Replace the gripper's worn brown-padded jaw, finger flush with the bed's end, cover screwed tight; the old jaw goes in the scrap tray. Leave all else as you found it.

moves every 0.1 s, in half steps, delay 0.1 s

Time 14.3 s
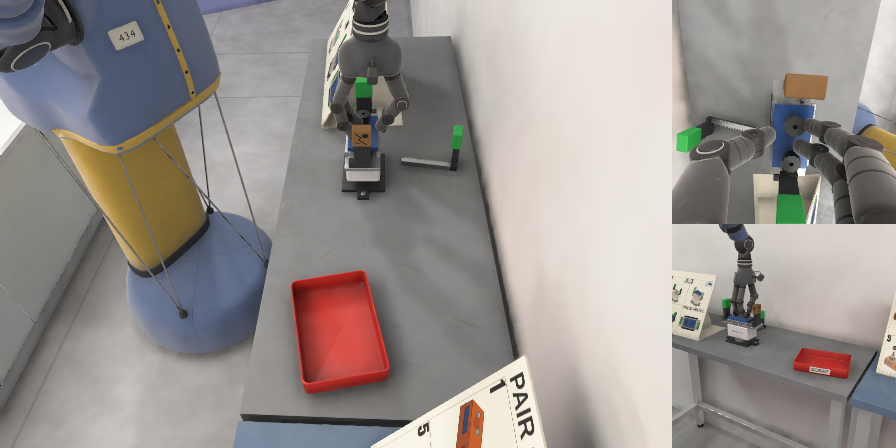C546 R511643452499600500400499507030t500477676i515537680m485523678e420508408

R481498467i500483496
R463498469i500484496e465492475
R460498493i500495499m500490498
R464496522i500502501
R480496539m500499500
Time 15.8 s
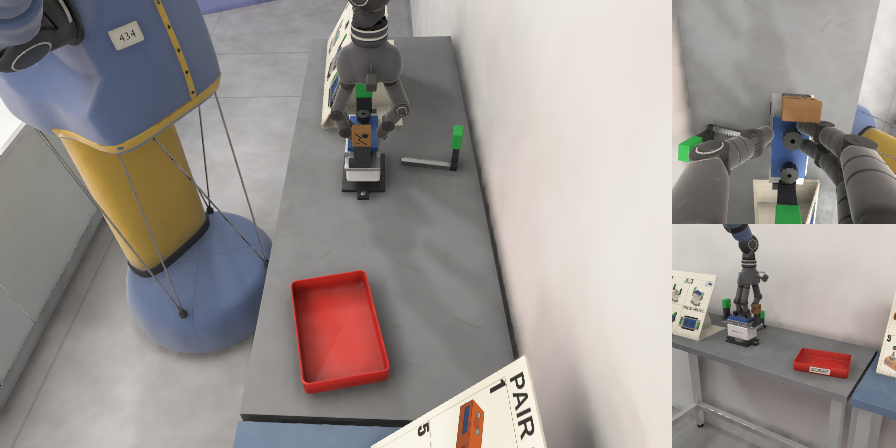C546 R508643447499600500400499507029t500475677i515524678m485530679e417508406

R463496520i500501501
R480496539i500504501m500499500
R496498548m500501500e517496518
R511498546t500510497m500502500
R527498530t500512497
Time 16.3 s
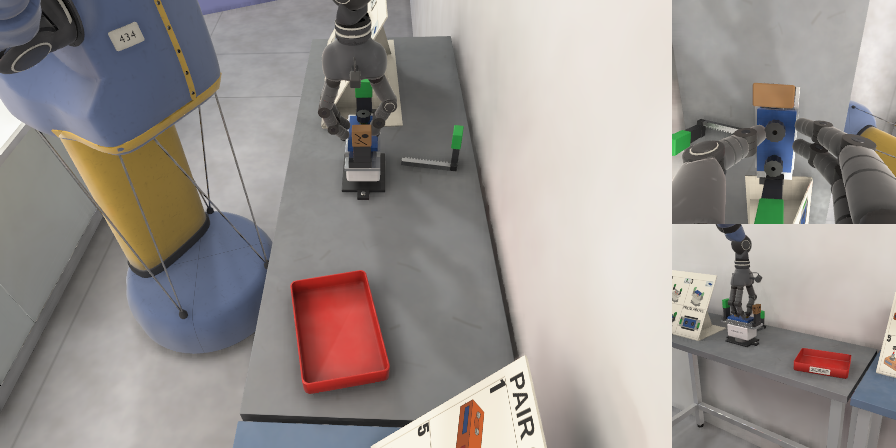C546 R504643452500600500400500507034t500467678i515524678m485523678e414506405

R540498502t500509497
R543500481t500501500
R527498468t500498501
R508500461i500488498
R481498467i500484497m500499500e477498479
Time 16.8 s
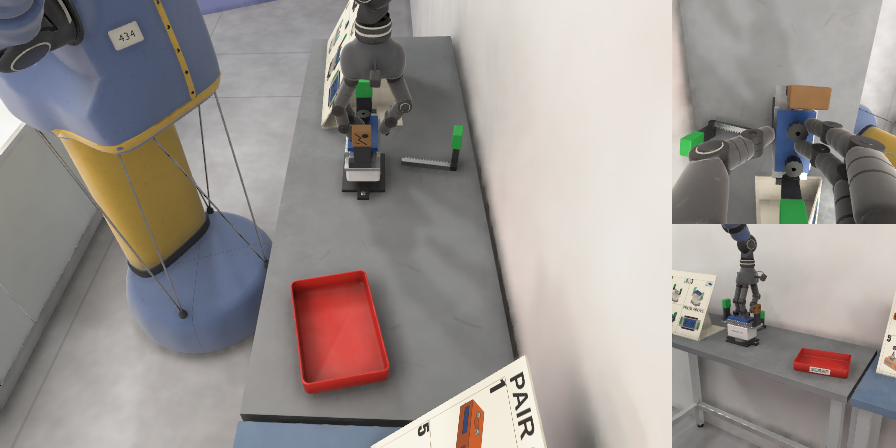C546 R511643451499600500400499507032t500476676i515537680m485525678e420508408

R463498474t500499500i500485497m500492499e466492477
R457500497i500496499m500491499e472494480
R463496520i500502500m500496499e484496491
R479494538m500499500e502496506
R496498548m500501500e517502515
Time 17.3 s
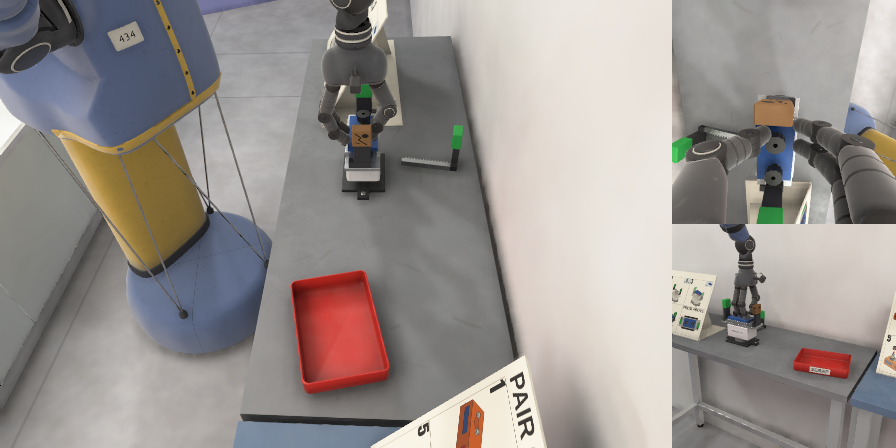C546 R503643448500600500400500507031t500469678i515522677m485523678e413506403

R514502543t500508498e529506519
R525502527t500510498
R522498500t500505499
R508500480t500500501
R502500477t500498501
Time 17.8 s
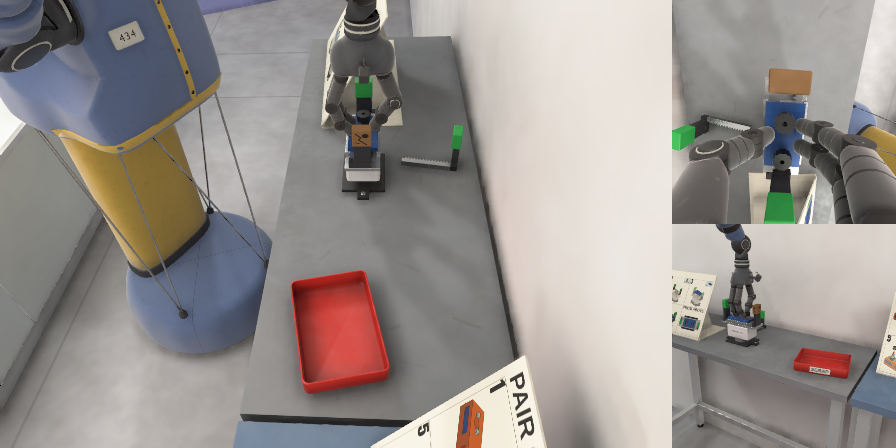C546 R507643453500600500400500507025t500477676i515524678m485524678e418506408

R500498486
R501498494t500499500
hold
hold
hold
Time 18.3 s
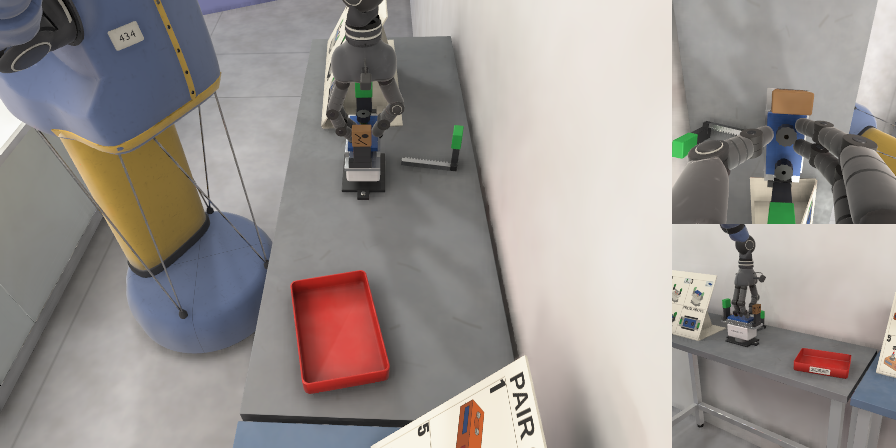C546 R507644450500600500400500507027t500475677i515524678m485524678e417507406

Rt500505500i500497501m500496500
Ri500496501m500495500
Rt500505500i500495500m500495500
Rt500506500i500494500m500495500
Rt500501500i500494500m500500499
Rt500504498i500497499m500496499
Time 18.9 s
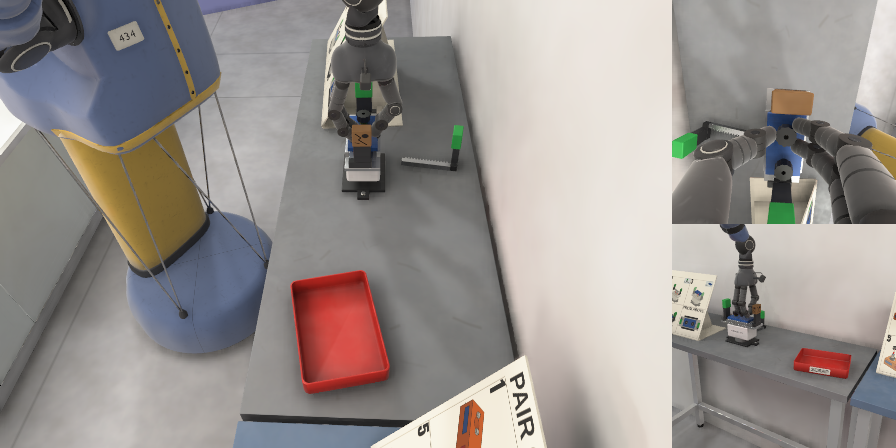C546 R507644450500600500400500507018t500479677i515520679m485520679e417507406

Rt500509496i500494497m500493497
hold
R499498503500498500500
R498496504500484500500i500494498m500493498
R498496504500470500500
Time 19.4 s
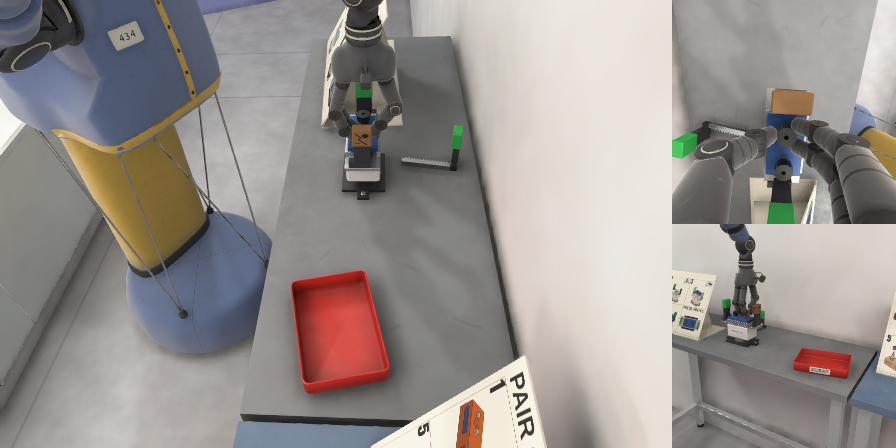C546 R507644450500600500400500506016t500480676i515518678m485519678e417507406

R501496504500466500500t500509497m500492498
R501494504500466500500t500510496i500493497e501488516
R499490503500468500500t500512496i500492497m500491497
R499486503500472500500m500490497
R498482501500484500500
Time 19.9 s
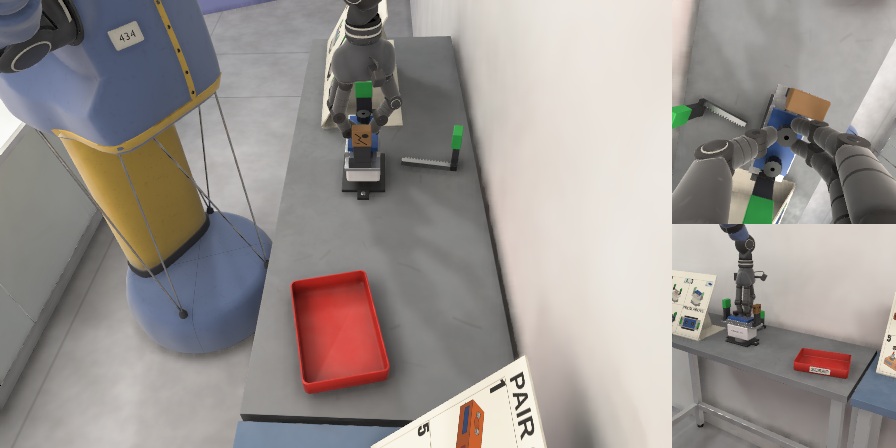C546 R507643450500600500403500476015t500481676i515518678m485519678e416503409

R499480503i500492497
R499484503
hold
R499498503
hold
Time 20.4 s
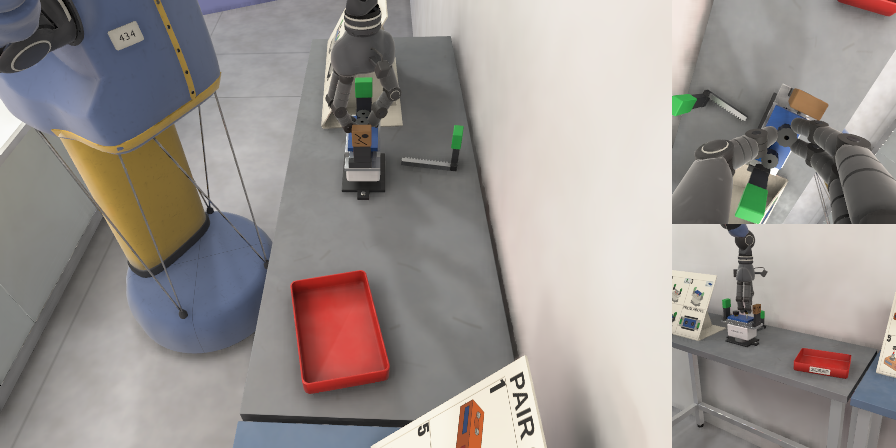C546 R507639450500600500405500469015t500481677i515518678m485519678e414502410

R498496504
R486488504500506500500
R470480505500510500500
R446486502499512498500
R427502498500516500500
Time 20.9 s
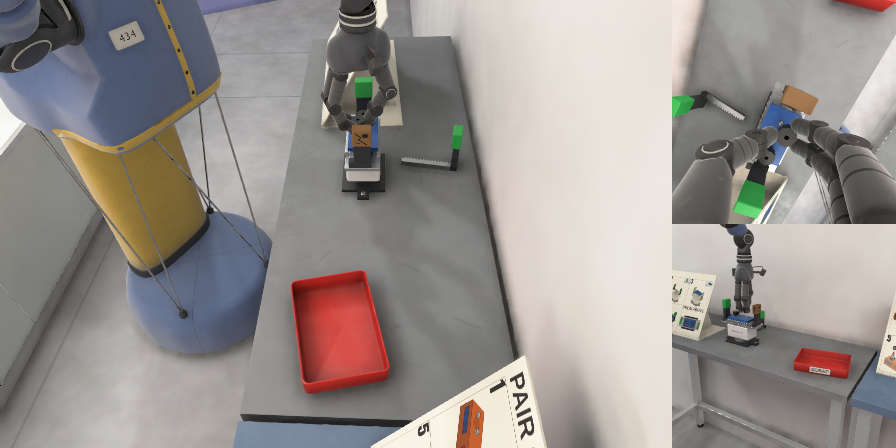C546 R504637450500600500404500473015t500481677i515518678m485519678e411500409

R414522483500518500500e451506455
R414540468498518501500e454512452
R428554457499518503500e467546426
R450566447501518502500e482572411
R478576438501518502500e499570429
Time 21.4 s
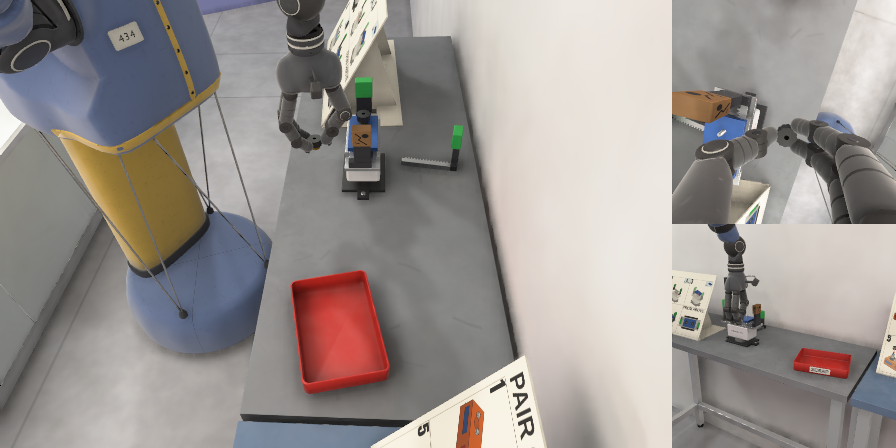C546 R483645443500600500401500489015t500481677i515518678m485519678e399504394

R500578438498518501500e513564448
R517570450498514501500e522578447
R523558463497512499500e523580451
R518546476497510499500e520572461
R509534492499506498500e513562465
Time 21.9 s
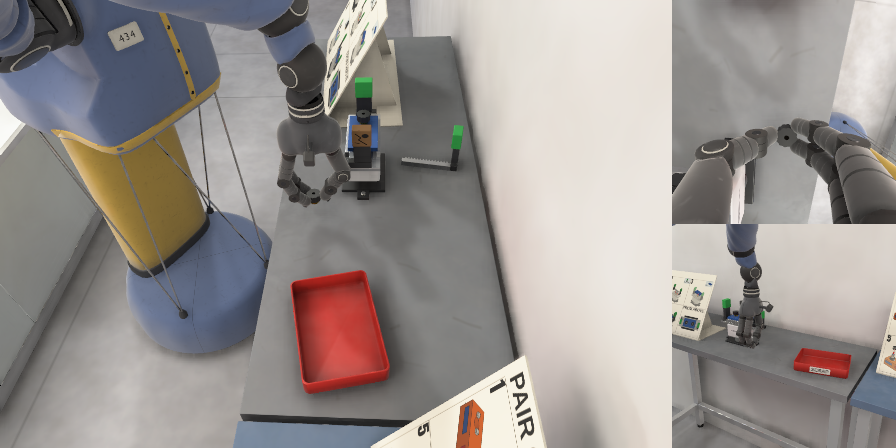C546 R483666427499600500400499504015t500481677i515518678m485519678e402524378

R503524501e508544476
R499516503
R501506504
hold
Rm500489496
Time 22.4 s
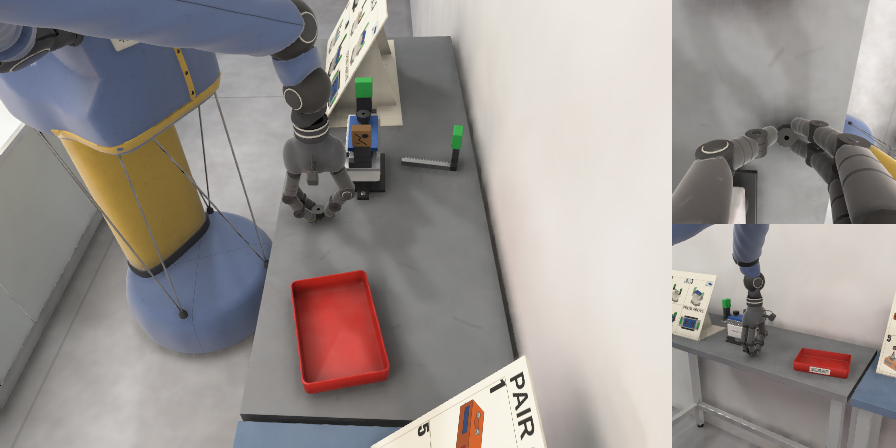C546 R484673426500600500400500507015t500481677i515518678m485519678e404533373

hold
R499500503
R499502503
R499498503
hold
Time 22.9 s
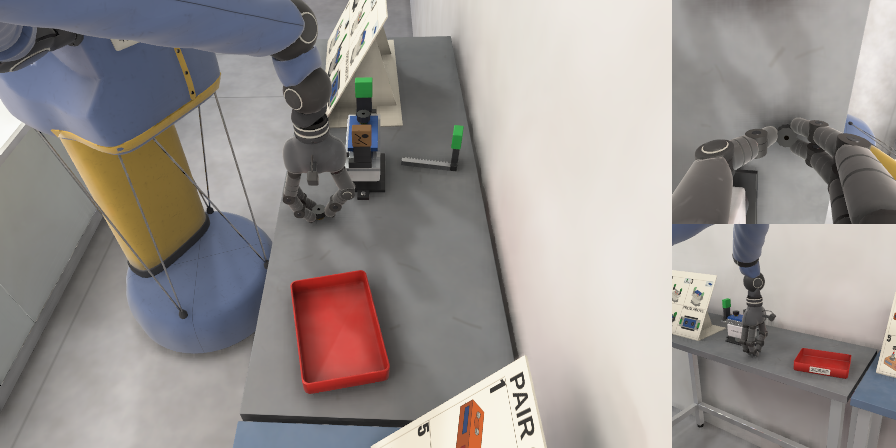C546 R484673426500600500400500507015t500481677i515518678m485519678e404534373

hold
hold
hold
hold
R499496503t500510496i500494498m500491497
Rt500505498i500497499m500496498
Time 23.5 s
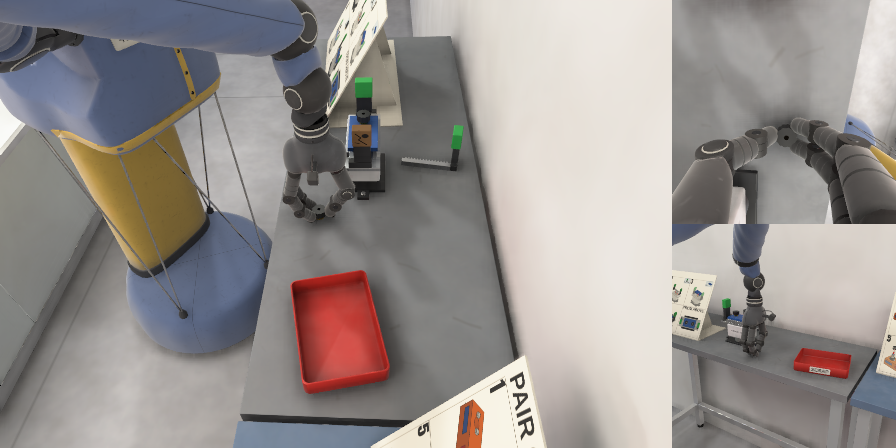C546 R484673426500600500400500507015t500481677i515518678m485519678e404533373

Rt500499500i500501500m500501500
R499496503t500498500i500502500m500502500
Rt500497500i500503500m500503500
R501492502t500497500i500504500m500503500
R501484502t500497500m500503500
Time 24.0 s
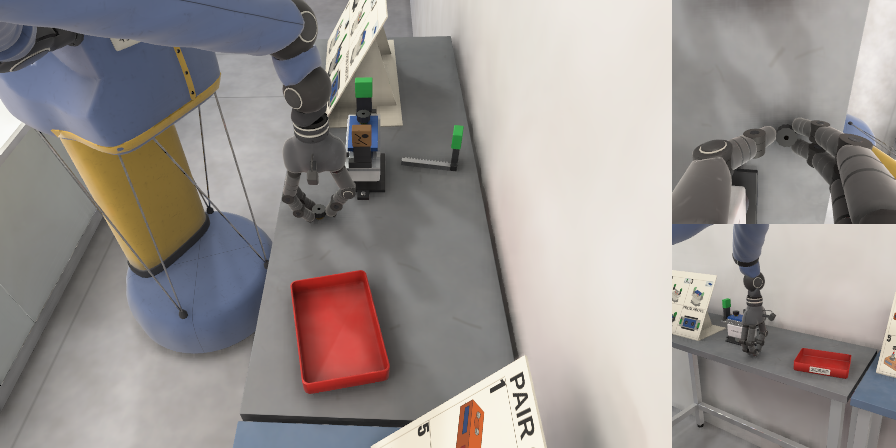C546 R484672426500600500400500507020t500478677i515520678m485521678e404533373

R499474503
R497468507m500501500
R492466510t500499500
R482458524
R477448542
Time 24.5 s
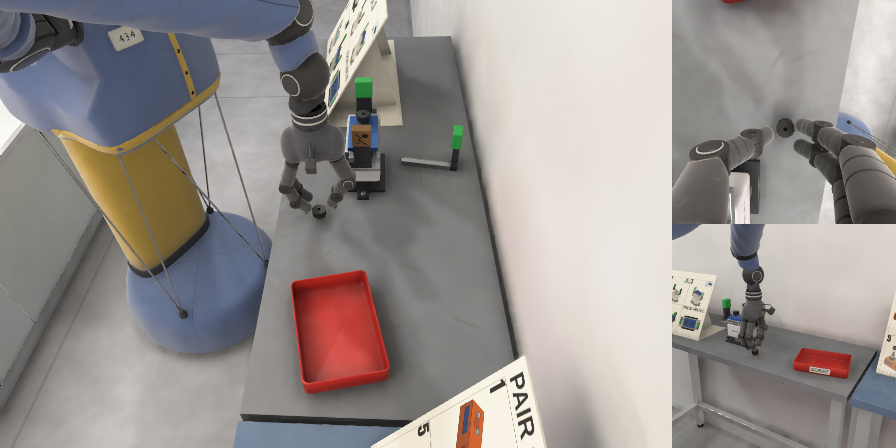C546 R484666427500600500400500507026t500475677i515524678m485524678e401530374

R480434561e494458528
R492428575
R515426584
R537432581499500503500
R562438572e553468561
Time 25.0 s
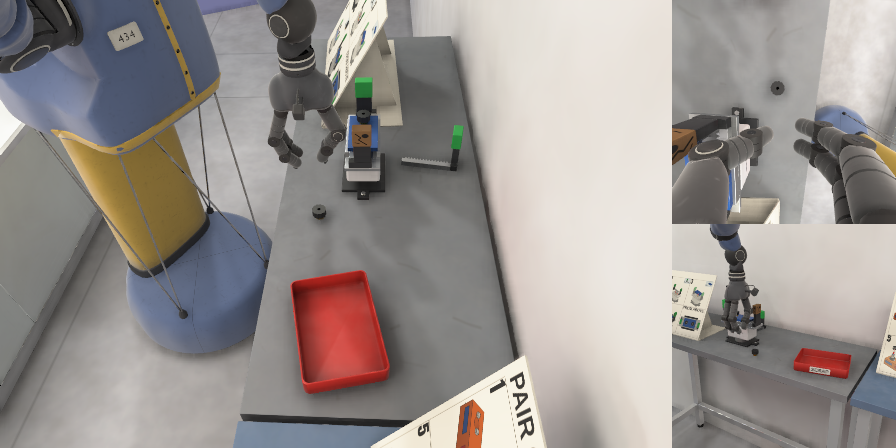C546 R481649443501600500400501507027t500474677i515524678m485524678e401519382

R579450561e557476561
R582466544e556490552
R576480529e551502541
R559498516e541510526
R538512511
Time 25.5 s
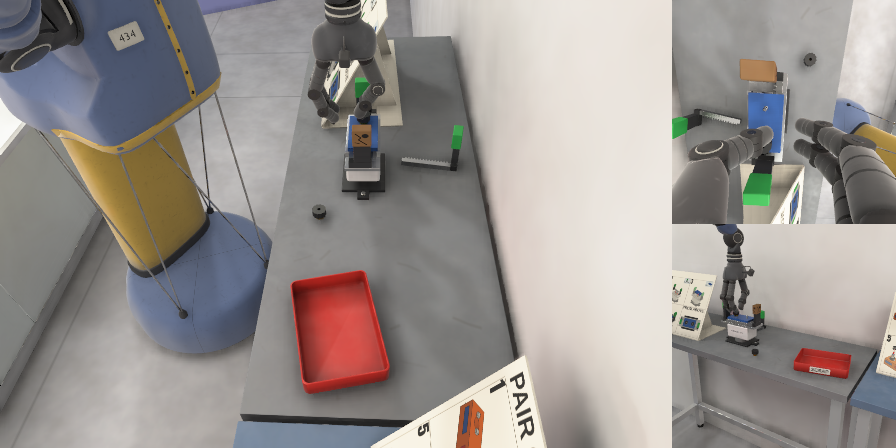C546 R501637457499600499400499507027t500474677i515524678m485524678e416513399

R516520506
R505522504
R499520503
R498518504
R499512503
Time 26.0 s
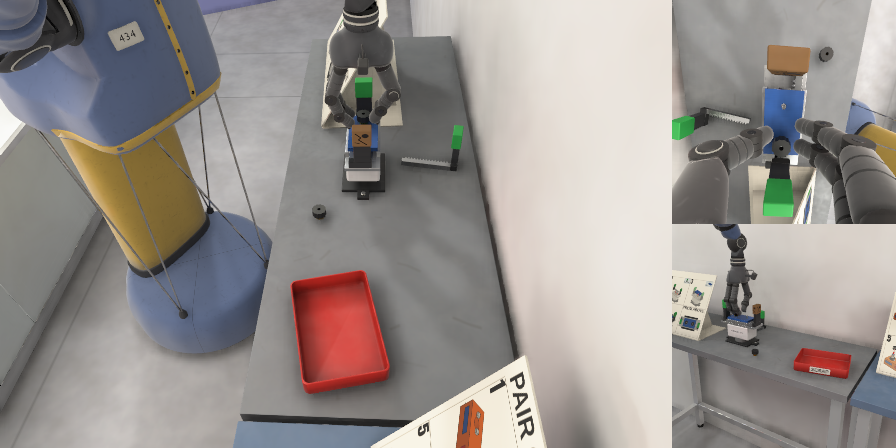C546 R506643458499600500400499507027t500474677i515524678m485524678e422516400

hold
hold
hold
hold
R486496514
R477496527
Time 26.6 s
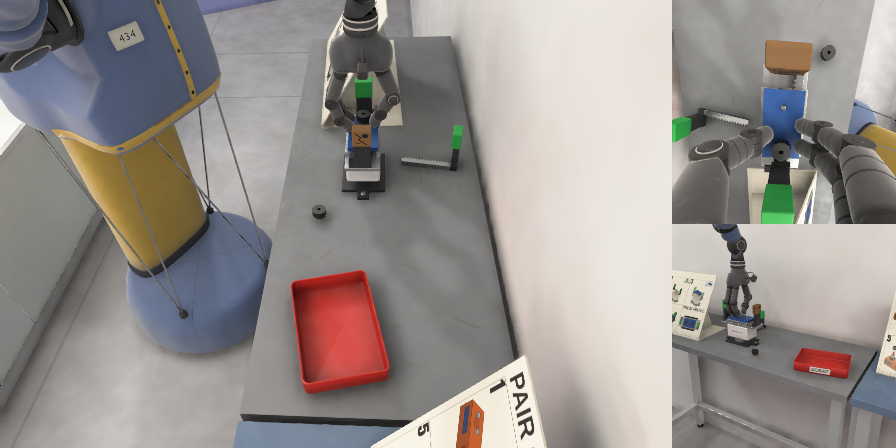C546 R506644459500600500400500507027t500474677i515524678m485524678e422517400

R484496537
R497498545t500503499
R512500547t500509498e525502524
R527500533t500513497e528504524
R539498505t500510497e524510515
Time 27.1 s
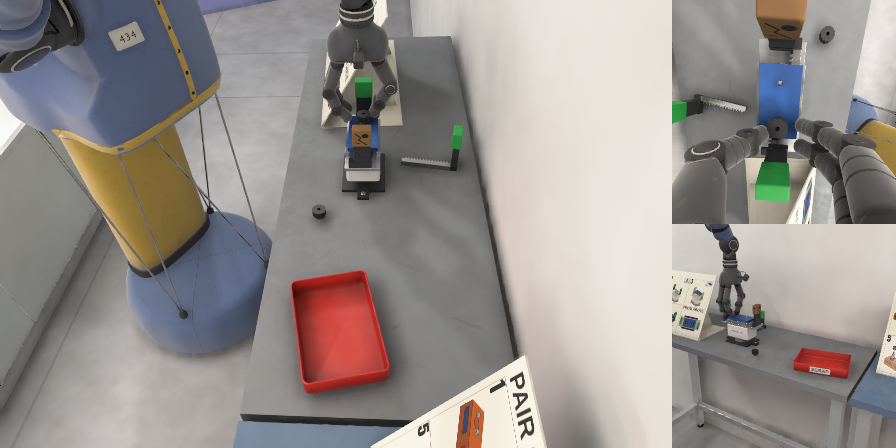C546 R506644468500600499400500507029t500472677i515524678m485524678e425517403

R543498481t500502499e516512506
R527498465t500498501e500508493
R508500461t500497501i500489498e487506480
R483500463i500486497m500496499e476502471
R463500474i500490497m500488497e466496467
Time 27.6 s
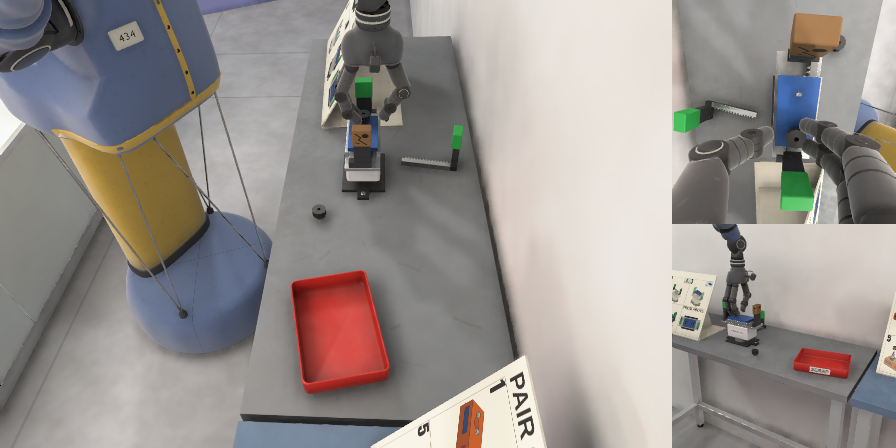C546 R511644462499600500400499507033t500475676i515526679m485536680e427518404

R457498497i500498500m500486497e473496477
R464496522i500502501m500493498e487496492
R480496539m500499500e506498506
R498498547m500502501e520502516
R514500546501498502500t500509498i500501500e527506523
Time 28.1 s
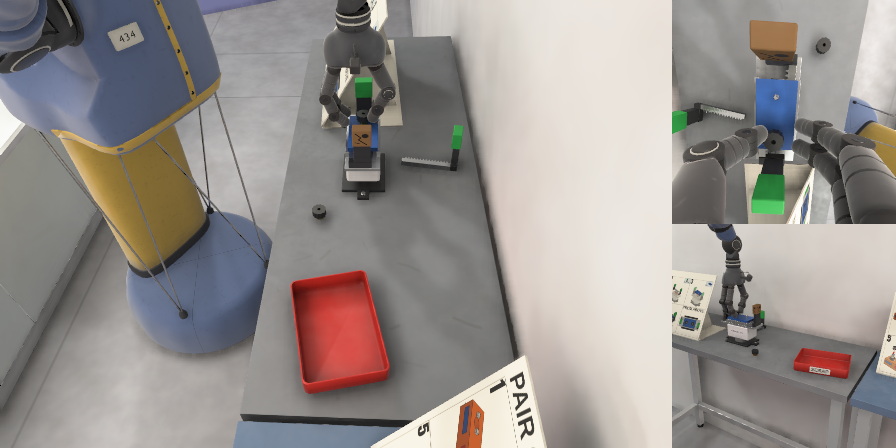C546 R504644463500600499400500508035t500465678i515523678m485522677e422516400

R525500531t500512497
R537498505t500509498m500501500
R543498481t500502500
R528498467t500498501
R508498461i500488498
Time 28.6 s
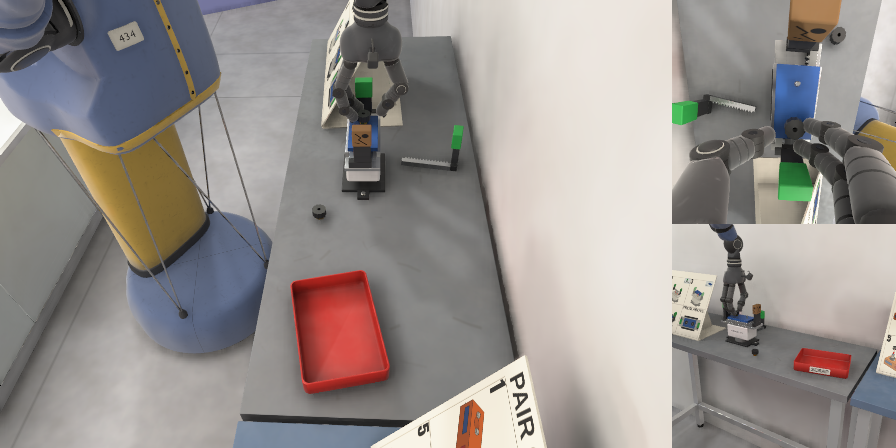C546 R512644465499600500400499507031t500477676i515536680m485524678e428518406

R483500463i500485497
R464500471i500487497m500489498
R458498494i500498499m500487497e473492482
R463496520i500502501e488490496
R479496540m500499500
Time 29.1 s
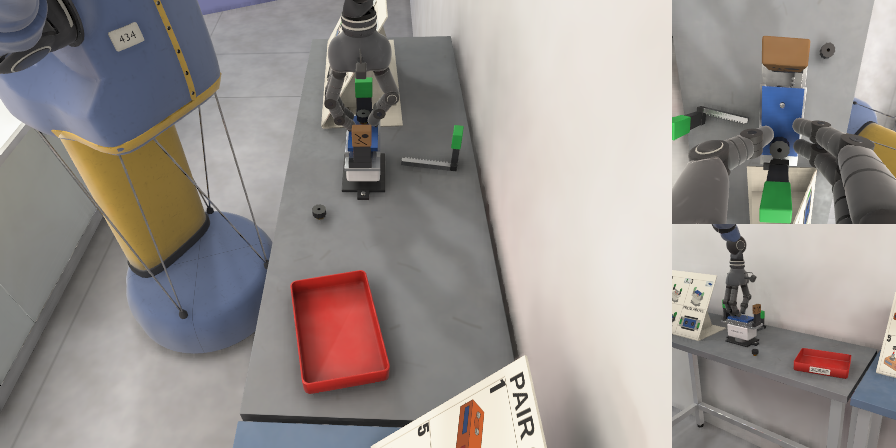C546 R505644460500600500400500507025t500475677i515521677m485523678e422517400

R496498548m500502501
R514500546t500509498i500501500
R527500530t500512497
R538498503t500510497
R542498480t500502499
